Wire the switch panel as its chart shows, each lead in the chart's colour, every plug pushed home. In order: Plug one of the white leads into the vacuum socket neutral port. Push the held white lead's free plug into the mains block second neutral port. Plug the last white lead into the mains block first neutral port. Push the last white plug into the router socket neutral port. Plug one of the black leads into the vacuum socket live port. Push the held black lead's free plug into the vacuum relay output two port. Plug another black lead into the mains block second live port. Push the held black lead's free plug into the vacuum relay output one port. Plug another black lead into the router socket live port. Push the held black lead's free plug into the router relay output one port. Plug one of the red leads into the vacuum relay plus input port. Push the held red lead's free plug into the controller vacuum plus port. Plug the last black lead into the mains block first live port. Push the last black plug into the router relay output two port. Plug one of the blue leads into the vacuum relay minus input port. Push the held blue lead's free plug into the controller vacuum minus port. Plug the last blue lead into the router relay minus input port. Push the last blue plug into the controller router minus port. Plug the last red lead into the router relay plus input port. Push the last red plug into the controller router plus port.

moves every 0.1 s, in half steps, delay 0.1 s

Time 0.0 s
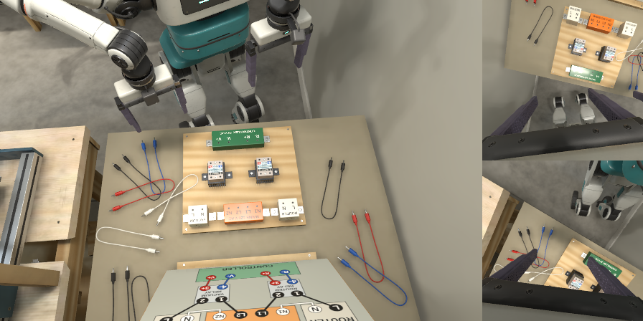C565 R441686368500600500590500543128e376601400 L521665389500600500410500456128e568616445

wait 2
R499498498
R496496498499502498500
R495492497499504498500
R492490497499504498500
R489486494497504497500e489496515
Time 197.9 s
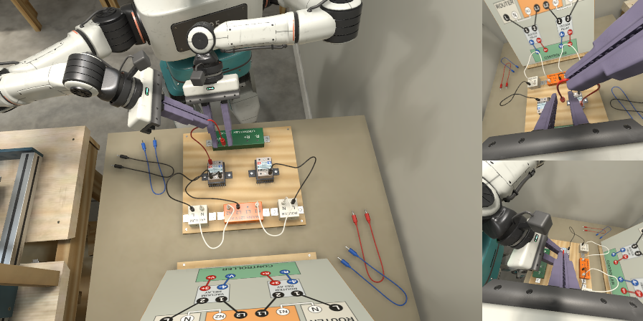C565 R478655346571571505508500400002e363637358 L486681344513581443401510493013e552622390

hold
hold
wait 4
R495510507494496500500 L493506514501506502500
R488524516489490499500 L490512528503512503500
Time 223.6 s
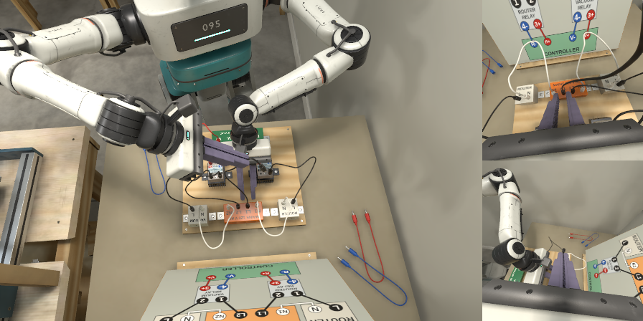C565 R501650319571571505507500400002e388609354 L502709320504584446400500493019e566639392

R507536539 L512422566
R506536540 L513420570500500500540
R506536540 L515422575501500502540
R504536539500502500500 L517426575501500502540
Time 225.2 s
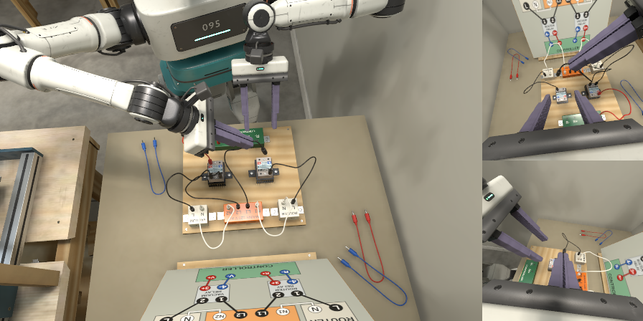C565 R504667338571571505506500400002e385608356 L511676354504584445400500493060e581622410

hold
hold
hold
R487500498 L489500499
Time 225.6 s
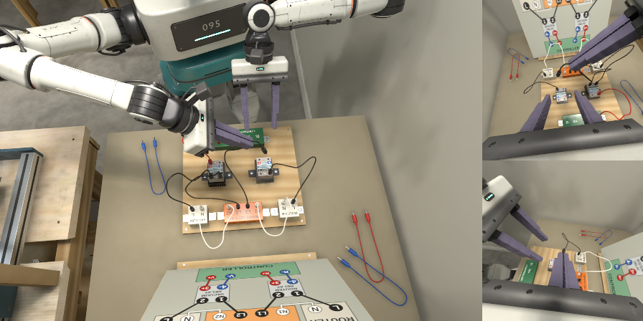C565 R504667338571571504507500400002e385608356 L511676354504584445400500493060e581622410

R475500498 L480500499
R466500498 L475500498
R467500499 L475500498
R470500499 L477500498
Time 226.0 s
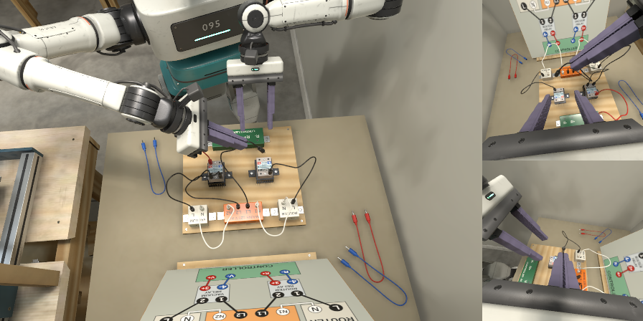C565 R499667337571571504506500400002e380609357 L507676354504584445400500493060e578621407

R473500499 L480500499
R484502500 L489500499
hold
R502500499
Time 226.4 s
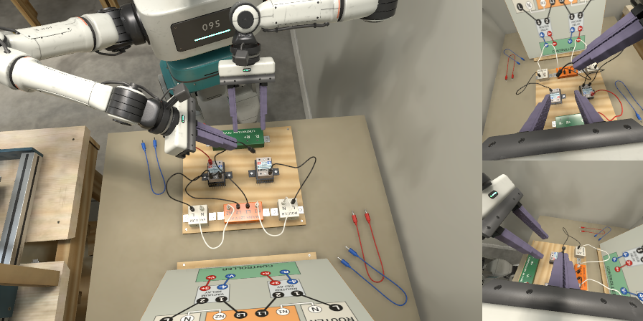C565 R494667337571571504507500400002e375611359 L503676353504584445400500493060e575620404

hold
hold
hold
hold
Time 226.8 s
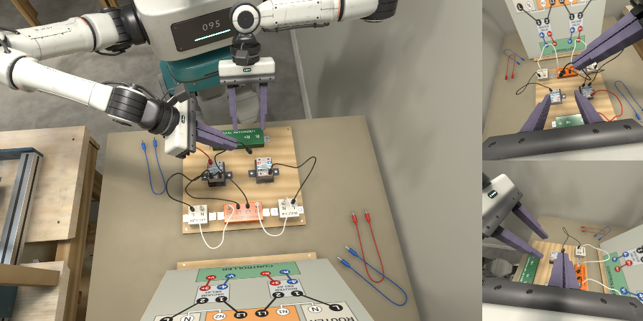C565 R494667337571571505507500400002e376611359 L503676353504584445400500493060e575620404

L502500490503516500474
L504500480506532500500
L508500472506544500500
L508498469504552499500
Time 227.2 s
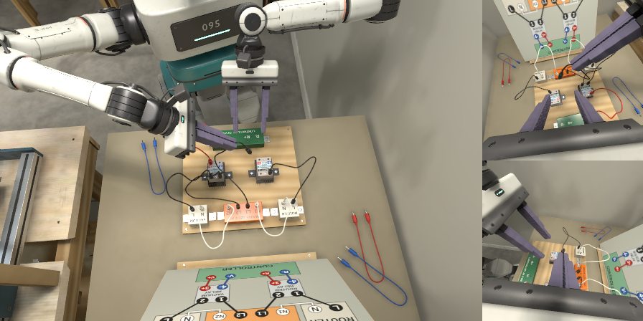C565 R494667337571571504506500400002e376611359 L504676351495585448400500509060e580625407

L508498467501556502500
L507498465498556501489
L501500462496546501500
L493502461494534502500
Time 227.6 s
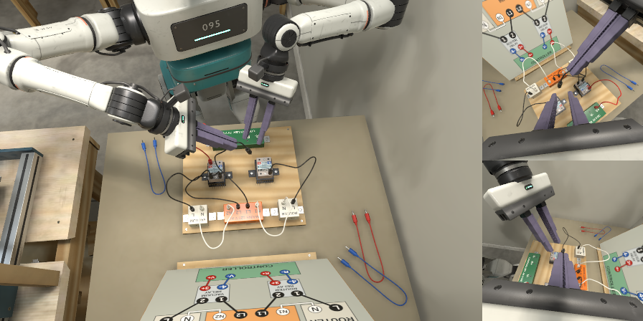C565 R494667337571571504506500400002e376611359 L505676344476586454410499544028e586632411

L483502465496520501500
L481502472498508501472
L488504484500500500500
L498502494
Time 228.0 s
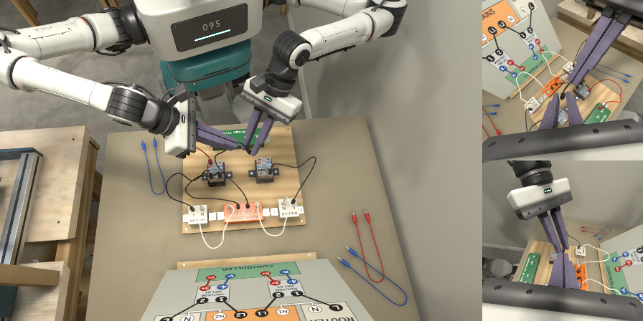C565 R494667337571571504506500400002e376611359 L502676336467584457419499559011e584636407

hold
L500500500
hold
hold
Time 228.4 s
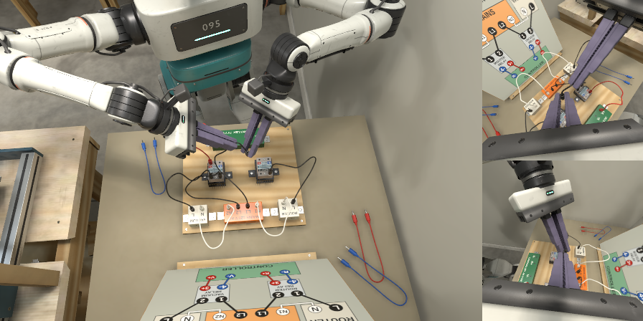C565 R494667337571571504506500400002e376611359 L502676336468584457419499558011e584636407

hold
R505504496494494500500 L506504500502490499500
R510512494489488499500 L510510499503480497500
R519518491485484497500 L516514500503468497500
R523520490482482497500 L520516499503460497500
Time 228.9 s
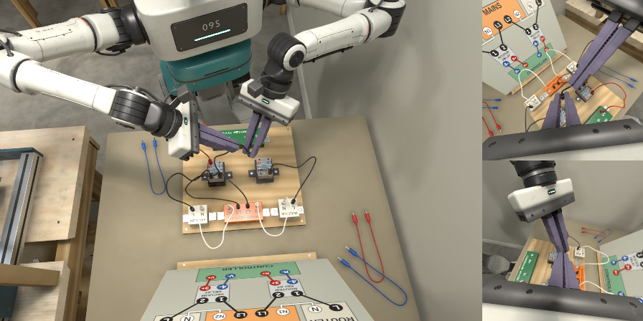C565 R496669336571571505514493401002e378612357 L504678336475585454411499546011e583634407

R526522491479478500500 L523518499500456497500e489476496
R528524489477478498500 L524520500499452498500e486480493
R528530489477478498500 L524524500497452500500
R528540489477476498500 L523534499494454500500
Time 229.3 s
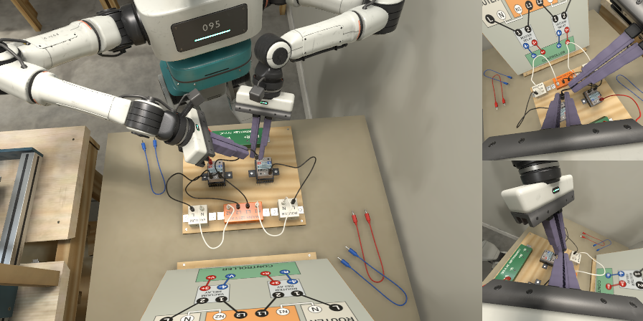C565 R501674334571571505528479406002e382614353 L509682336491585449401500517011e581631406

R523558490477476498500 L518552500494464500500
R516574488479480497500 L511570501496476501500
R509580489480482499500 L506576500498488501500
R506576492483484499500 L500572500
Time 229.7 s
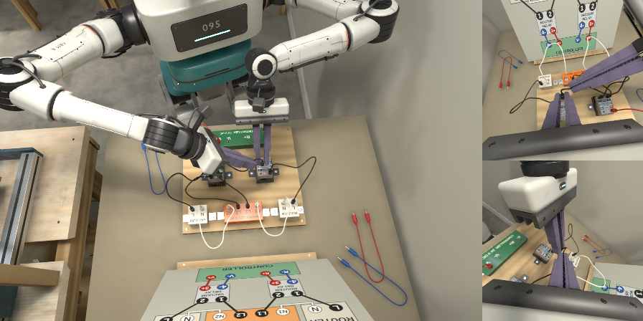C565 R506688332571570506543464417002e387620348 L512694336504584445400500493011e579634402

R503560495489490499500 L500556500
R500544497493494498500 L498542501
R499532498e509504495 L498532501
R500526500498500501500e510498496 L500524500
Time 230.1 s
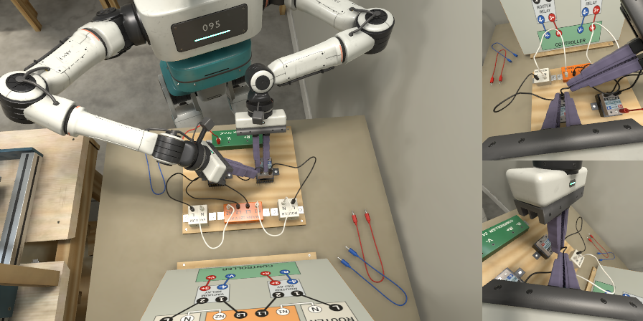C565 R506701331571570506548457424002e390626344 L512707336504584445400500493011e579641401

R502512499e506500498 L502512499
Re502502499 L500504500
hold
hold
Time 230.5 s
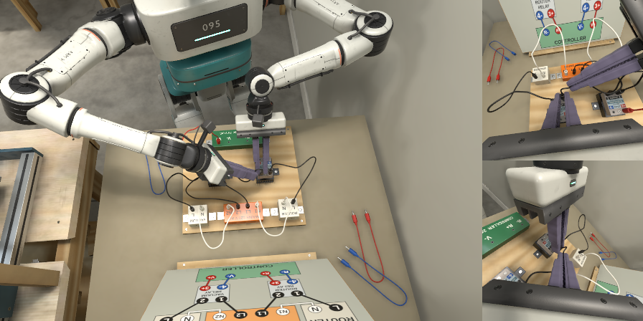C565 R506702331571571505548457424002e391626344 L512708336504584445400500493011e579642400

hold
L500500500494500500500
L500502500484500500500
L500502503483500502500
L500502503484500500500
